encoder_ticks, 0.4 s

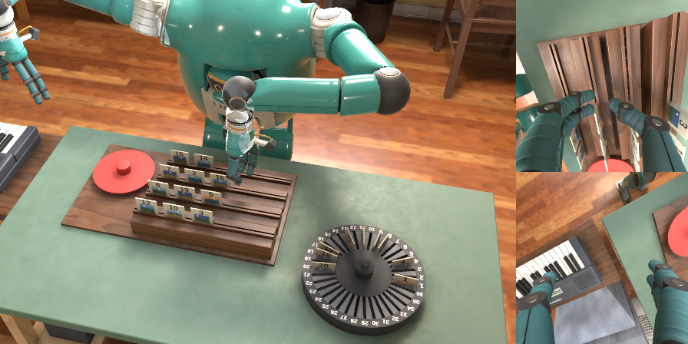R joints -48 83 89 114 -74 104 131, 273 -522 193, 0 0 -100, 48 88 0, 126, tips 0 -75 146, 12 74 147, -12 74 147. L joints 117 53 -76 115 -80 88 71, 421 57 109, 0 0 -100, 95 -30 0, 19, tips 0 19 145, 12 -18 147, -12 -18 147. Torso joints 392. Base. Camera 1322 217 1039, -70 -9 -71, -14 99 0
1503,2997,3066,3349,1203,3235,3538,126,0,-75,146,12,74,147,-12,74,147,3382,2652,1184,3357,1133,3046,2851,19,0,19,145,12,-18,147,-12,-18,147,392,0,0,2048

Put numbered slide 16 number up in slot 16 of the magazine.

1503,2997,3066,3350,1204,3236,3538,126,0,-75,146,12,74,147,-12,74,147,3410,2542,1175,3339,1120,3032,3081,19,0,19,145,12,-18,146,-12,-18,147,391,0,0,2048
